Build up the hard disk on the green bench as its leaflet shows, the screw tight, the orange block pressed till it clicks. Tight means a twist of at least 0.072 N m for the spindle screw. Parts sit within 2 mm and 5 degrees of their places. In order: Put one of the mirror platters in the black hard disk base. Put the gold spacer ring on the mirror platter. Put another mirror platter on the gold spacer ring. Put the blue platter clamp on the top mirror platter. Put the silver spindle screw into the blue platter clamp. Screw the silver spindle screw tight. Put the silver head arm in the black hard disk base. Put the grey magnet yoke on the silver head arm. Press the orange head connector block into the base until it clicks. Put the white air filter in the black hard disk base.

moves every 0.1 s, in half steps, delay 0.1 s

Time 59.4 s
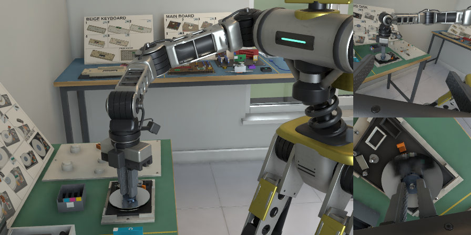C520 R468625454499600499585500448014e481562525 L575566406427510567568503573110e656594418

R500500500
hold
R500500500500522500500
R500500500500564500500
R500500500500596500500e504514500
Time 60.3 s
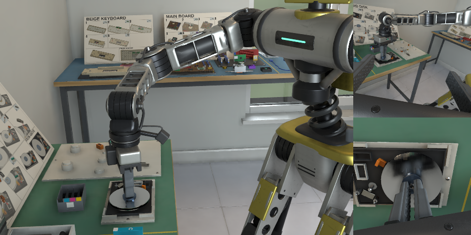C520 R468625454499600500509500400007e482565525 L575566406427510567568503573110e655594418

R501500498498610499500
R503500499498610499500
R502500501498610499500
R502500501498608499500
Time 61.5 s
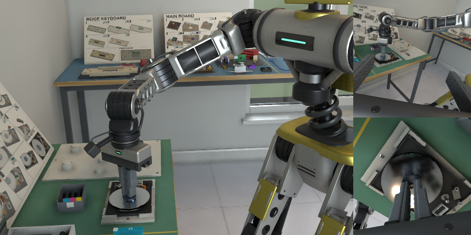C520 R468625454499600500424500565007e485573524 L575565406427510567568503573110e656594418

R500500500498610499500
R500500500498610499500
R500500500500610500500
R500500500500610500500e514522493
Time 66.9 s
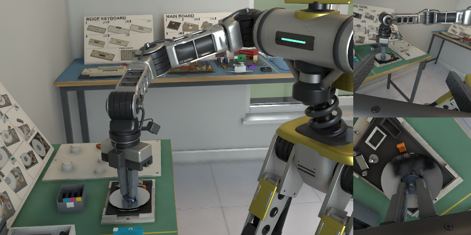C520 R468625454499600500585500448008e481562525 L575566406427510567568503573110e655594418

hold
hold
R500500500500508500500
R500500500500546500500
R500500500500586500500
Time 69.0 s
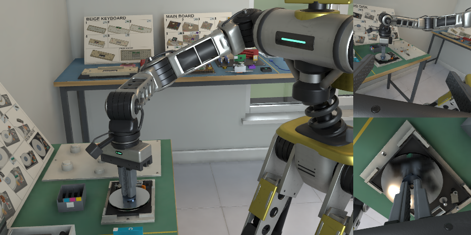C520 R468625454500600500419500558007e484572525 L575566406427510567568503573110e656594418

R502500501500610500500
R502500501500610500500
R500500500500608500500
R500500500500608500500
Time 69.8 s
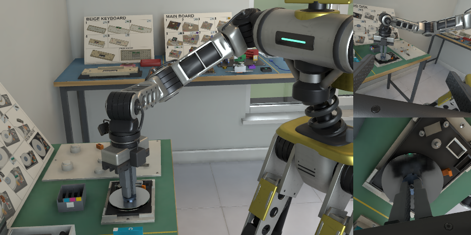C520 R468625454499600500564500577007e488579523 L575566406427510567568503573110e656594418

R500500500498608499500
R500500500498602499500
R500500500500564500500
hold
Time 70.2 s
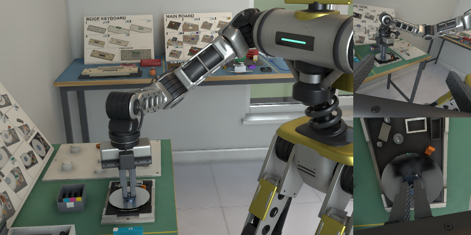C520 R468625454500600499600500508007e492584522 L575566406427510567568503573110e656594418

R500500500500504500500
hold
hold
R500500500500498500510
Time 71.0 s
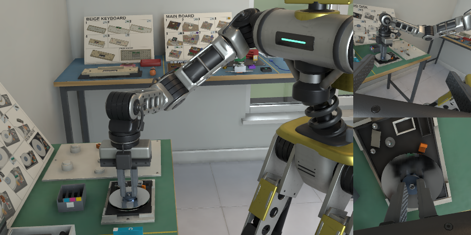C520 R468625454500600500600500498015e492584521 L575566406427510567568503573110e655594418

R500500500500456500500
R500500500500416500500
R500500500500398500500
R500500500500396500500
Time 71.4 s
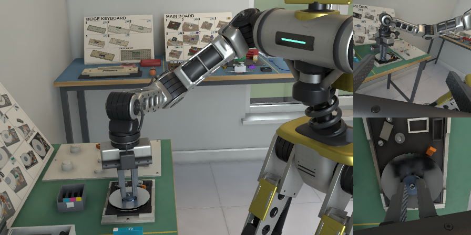C520 R468626454500600500596501529015e490582522 L575566406427510567568503573110e655594418

R500500500502394501500
R500498500500394500500
R500498500500396500500
R500500500500396500500
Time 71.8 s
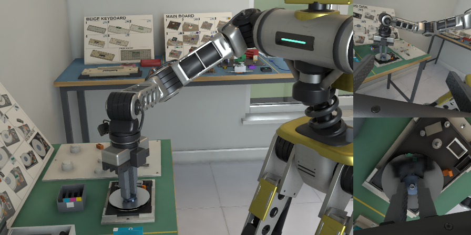C520 R468625454499600500546500589015e488578523 L575566406427510567568503573110e656594418

R500500500500394500500
R500500500500394500500
R500500500500394500500
R500500500500396500500
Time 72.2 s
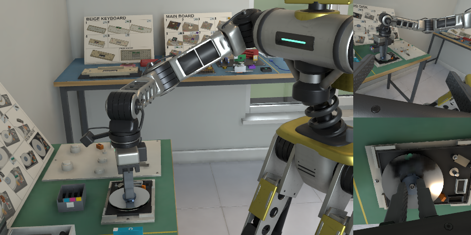C520 R468625454500600500460500592015e485573525 L575566406427510567568503573110e655594418

R500500500500396500500e497492501
R500500500502394501500
R500500500502394501500
R500500500500396500500
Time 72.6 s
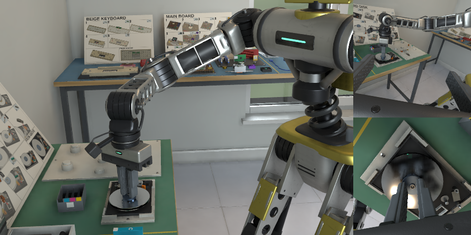C520 R468625454499600500411499545015e484572525 L575565406427510567568504573110e655594418

R500500500500396500500
R500500500500394500500
R500498500500394500500
R500500500500396500500
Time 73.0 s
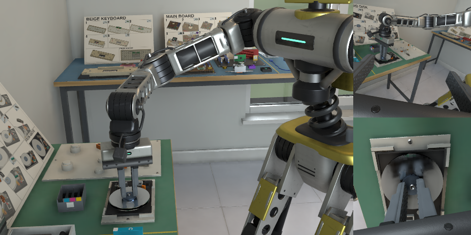C520 R468625454499600500405499468015e483568525 L575566406427510567568503573110e656594418

R500500500500396500500
R500500500502394501500
R500500500502394501500
R500500500501396498500
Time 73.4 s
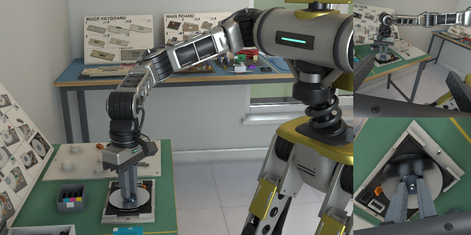C520 R468626454499600500465499406015e482565525 L575566406427510567568503573110e656594418

R500500500501396498500
R500500500500394500500
R500500500500394500500
R500500500500402500500
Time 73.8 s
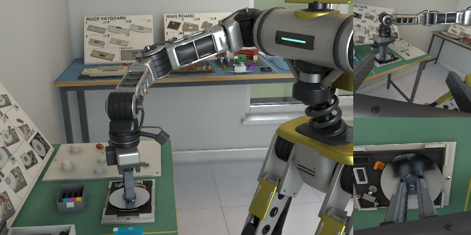C520 R468626454500600500542500409015e481563525 L575566406427510567568503573110e656594418

R500500500502438501500
hold
hold
R500500500500500500485
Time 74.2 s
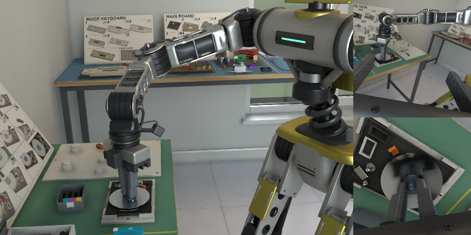C520 R468625454499600500572501431015e481562525 L575566406427510567568503573110e656594418

hold
hold
hold
R500500500500508500500
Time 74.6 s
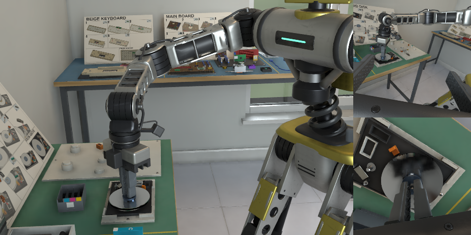C520 R468625454499600500573501431007e481562525 L575566406427510567568503573110e655594418

R500500500498544499500e501510503
R500500500498584499500
R500500500500602500500
R500500500500604500500
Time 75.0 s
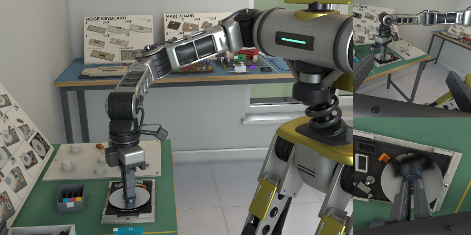C520 R468625454500600500529500404007e481564525 L575566406427510567568503573110e656594418

R500500500500606500500
R500500500500606500500
R500500500500604500500
R500500500500604500500
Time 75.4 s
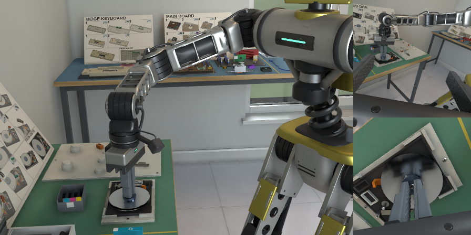C520 R468625454500600500461500408007e482565525 L575566406427510567568503573110e656594418

R500500500497606501500e506518502
R500500500497606501500
R500500500500606500500
R500500500500606500500
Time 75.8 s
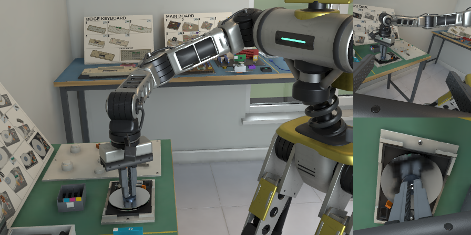C520 R468625454499600500404499473007e483569525 L575566406427510567568504573110e655594418

R500500500500604500500
R500500500500604500500
R500500500500606500500
R500500500500606500500
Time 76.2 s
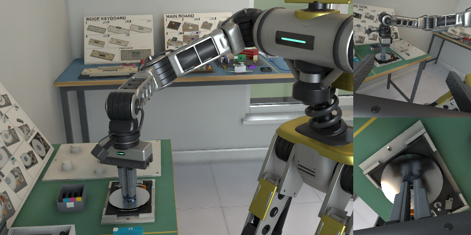C520 R468626454500600500413500549007e484571525 L575566406427510567568503573110e656594418

R501500498500606500500
R501500498499606502500
R502500501497606501500
R502500501498604499500e510522498
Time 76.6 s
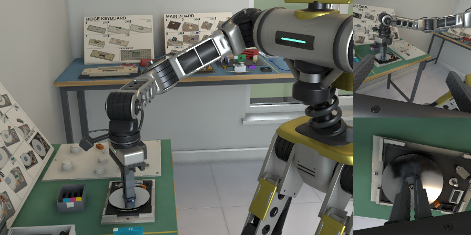C520 R468626454499600500465500594007e485573524 L575566406427510567568503573110e655594418

R500500500500606500500
R500500500500606500500
R500500500500606500500
R500500500500598500500
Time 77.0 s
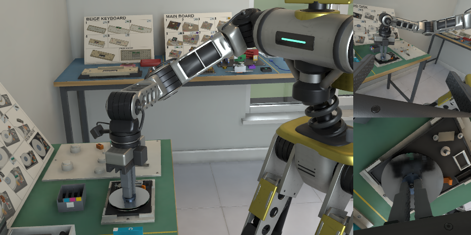C520 R468625454499600500541501591008e487578524 L575566406427510567568503573110e656594418

R500500500500562500500
R500500500500522500500
hold
hold
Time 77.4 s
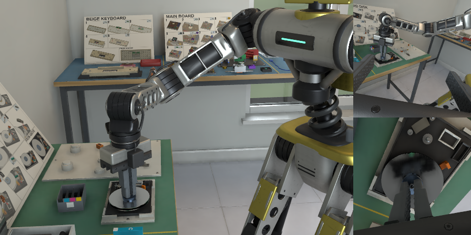C520 R468625454499600500572501570008e489579523 L575566406427510567568503573110e656594418

R500500500500544500500
R502500501500588500500
R502500501498604499500
R501500503498598499500
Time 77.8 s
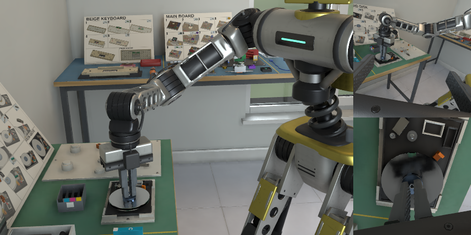C520 R468625454499600500594501534007e490581522 L575566406427510567568503573110e655594418

R500500500500560500500
R500500500500522500500
R500500500500504500500
hold
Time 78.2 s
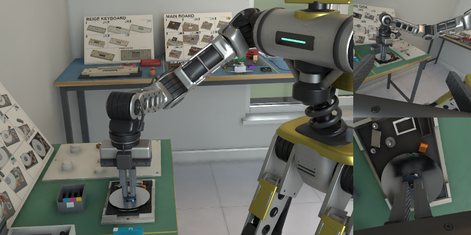C520 R468625454499600499600501498007e491583522 L575566406427510567568503573110e655594418

R500500500500500500510
R500500500500500500508
hold
hold
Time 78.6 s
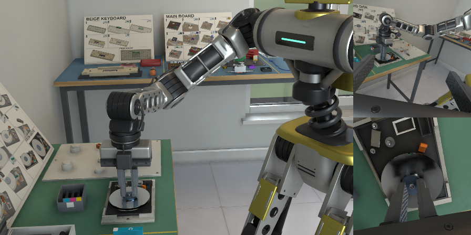C520 R468625454499600499600501498015e491583522 L575566406427510567568503573110e656594418

R500500500500494500500
R500500500500460500500
R500498500500424500500e493490501
R500496500502408501500
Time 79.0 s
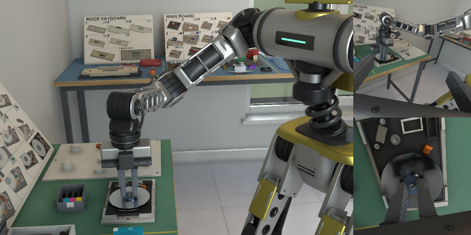C520 R468625454499600500598501518015e491583522 L575566406427510567568503573110e656594418

R500496500502406501500
R500496500501404498500
R500496500501404498500
R500496500500404500500
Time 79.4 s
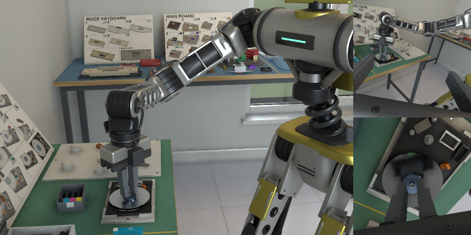C520 R468625454500600500562500578015e488579523 L575566406427510567568503573110e656594418

R500496500500406500500
R500496500500406500500
R500496500500404500500
R500496500500404500500
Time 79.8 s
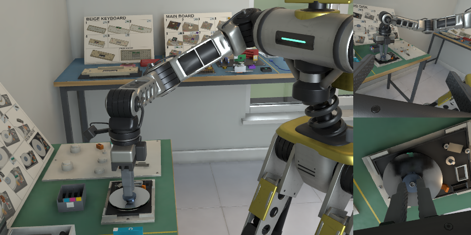C520 R468624454500600500486500599015e486574524 L575566406427510567568503573110e656594418

R499494502500410500500
R497480512497438501500
R494468524494466504500
R491474537491474505500
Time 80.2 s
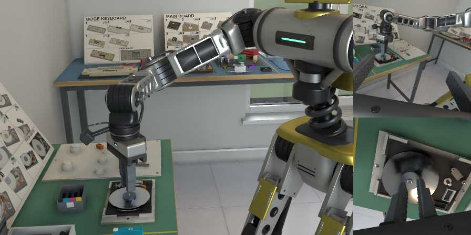C520 R468621456499600498443501582015e484572526 L575566406427510567568503573110e656594418

R488488549489470506503
R487498555487466505500e496510581
R487500555487466505503
R487500555486466507500
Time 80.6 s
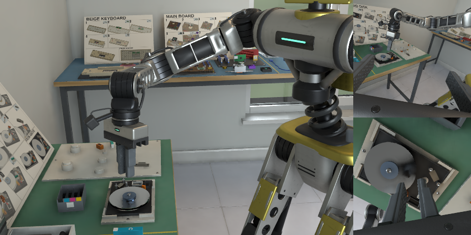C520 R466618466496599489426504567021e482572541 L575566406427510567568503573110e655594418

R487498555486466507500
R488500554487466505500
R488500554487466505504
R487498555486466507500
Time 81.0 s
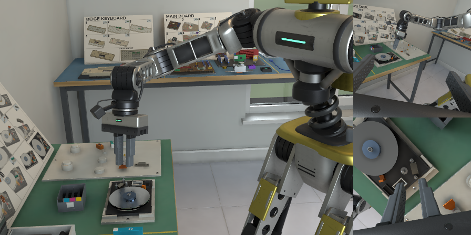C520 R463618478495597477411506545025e483571558 L575565406427510567568503573110e655594418

R487498555486466507503
R490500554487466505500
R490500554487466505500
R489500556486464507500
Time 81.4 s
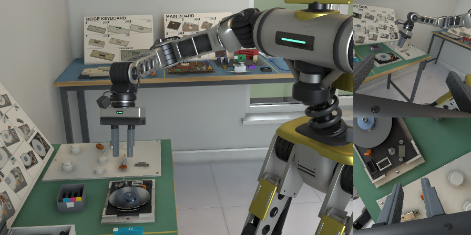C520 R460618492498594465401504517028e489567578 L575566406427510567568503573110e655594418

R491504553488466508500
R492522540491474505500
R494536525495484502500
R496526514497492501500
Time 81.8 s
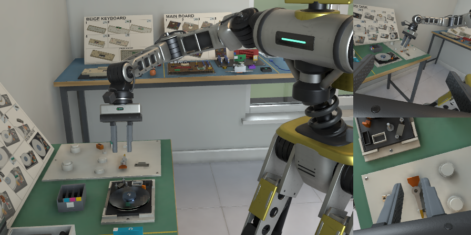C520 R458622501502591458400500497028e494564586 L575566406427510567568503573110e656594418

hold
hold
hold
R502520501500500500495
R503538499
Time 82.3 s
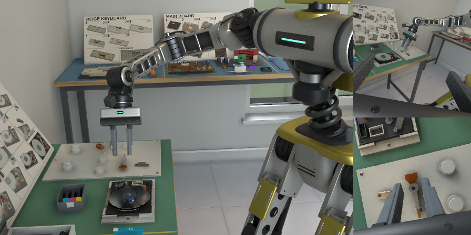C520 R458623502502591458400500496028e494564586 L575566406427510567568503573110e656594418

R502530501
R500512500
hold
hold
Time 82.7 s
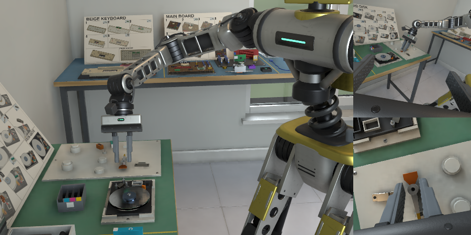C520 R459628502502591458400500496023e495566586 L575566406427510567568503573110e655594418

R500500500500500500486
hold
hold
hold
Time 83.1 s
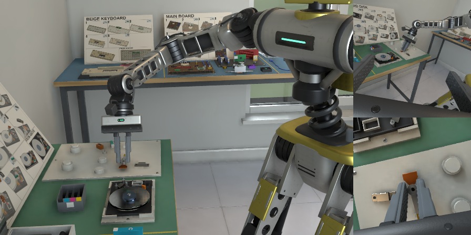C520 R459628502502591458400500496015e495566586 L575566406427510567568503573110e656594418

R500500500500500500494
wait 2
R500478500
R501458498500502500500
R501452494500510500500
R499456487500522500500
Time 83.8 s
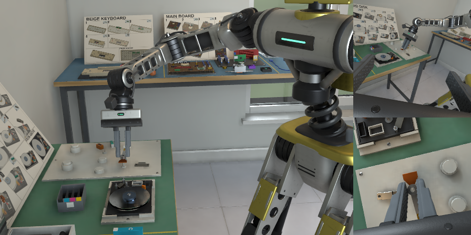C520 R459623501501591458400500497015e494565586 L575566406427510567568503573110e655594418

R501470483500530500500
R500482478500534500500
R500492478498536499500
R500496480500536500500
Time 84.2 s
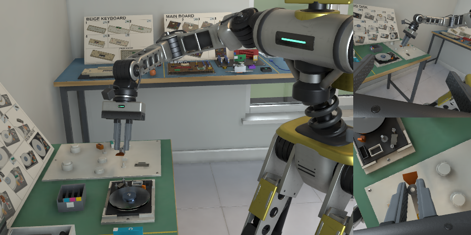C520 R459617497492591459402500520015e494564586 L575566406427510567568503573110e655594418

R502500481500536500500
R502500479500536500500
R502500481500538500500
R502498481500538500500
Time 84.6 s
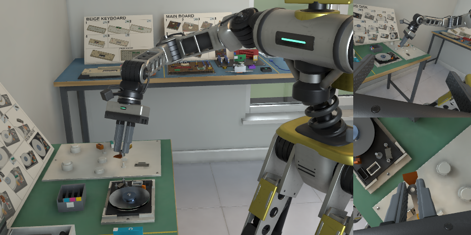C520 R459617493481591462411500546015e492566583 L575566406427510567568503573110e656594418

R502500481500536500500
R502500481500536500500
R502500481500536500500
R502500481500536500500
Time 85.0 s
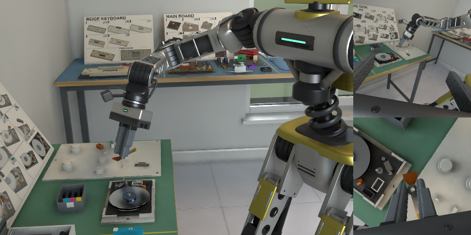C520 R459617489470591470430500571015e490571576 L575566406427510567568503573110e656594418

R502500481500536500500
R503500482502536501500e489514460
R503500482502538501500e488512458
R503500482500538500500
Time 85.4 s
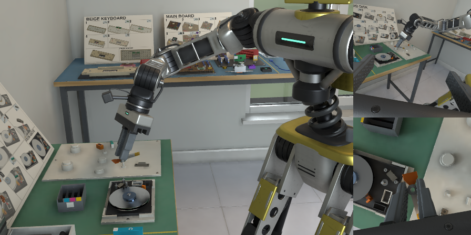C520 R460617485464591479449500586015e488574569 L575565406427510567568503573110e656594418

R503500484500536500500
R503500484500536500500
R503500482500536500500
R505500483500536500500
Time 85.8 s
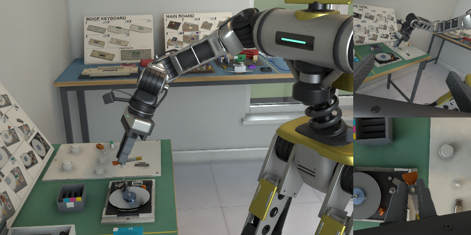C520 R460617481459591489475500597015e487577560 L575566406427510567568503573110e656594418

R505500483500536500500e494504454
R505500483500536500500e491492455
R505500483500536500500e488486456
R505500483500536500500e490486457
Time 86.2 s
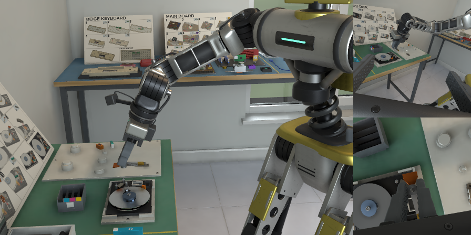C520 R461617477458591501502500600015e485578550 L575565406427510567568504573110e656594418

R505502483500536500500e493486456
R505502483500536500500e493484456
R505504483500536500500e495486456
R507508483500534500500e497486455
